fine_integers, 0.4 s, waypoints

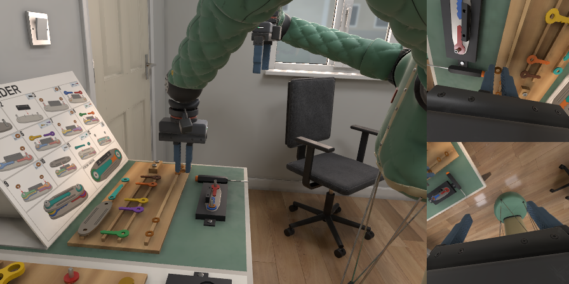R 537 84 1114, 0 0 -100, 0 -100 0, 110. L 662 345 879, 0 0 -100, 97 26 0, 15. Base. Camera 360 993 1190, 31 -89 -32, -94 -34 4
53705,8364,111423,31395,-9,-36,11000,66180,34481,87892,19126,24881,11,1459,0,0,0

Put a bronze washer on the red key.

53647,8405,111452,31382,-9,-33,11000,58629,33981,87895,19151,24903,-33,0,-3,0,-1
